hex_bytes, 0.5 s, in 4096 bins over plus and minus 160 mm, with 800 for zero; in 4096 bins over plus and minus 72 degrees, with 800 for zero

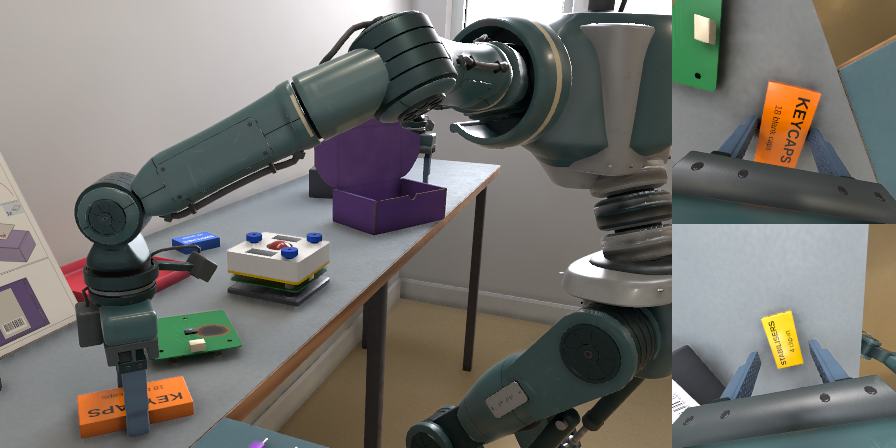R 196 323 1579, 0 100 -1, 93 0 -37, 67. L -206 358 579, 0 100 1, 41 1 -91, 71. Base. Camera 372, 0 27 96, 100 -2 0

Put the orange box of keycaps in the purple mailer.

800800800800800800637800800800800800800694800800800
